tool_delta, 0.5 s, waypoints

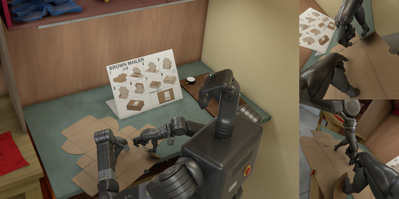R 1 1201 1219, -31 95 -2, -94 -30 17, 30, tips 16 16 107, 16 78 108, 6 44 75, -10 40 66, -22 39 60. L -105 1234 1203, -1 100 -1, -48 -1 -88, 70, tips 16 10 122, 15 -106 124, 6 -44 75, -10 -40 66, -21 -39 60. Base. Camera 2097, 2 59 80, 100 -3 0

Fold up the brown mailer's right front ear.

R514499535500500500501t500499500i500500500m500500500r500500501l500500500 L502505513495501500485t500498501i501515504m500500500r500500499l500501500 B500500500
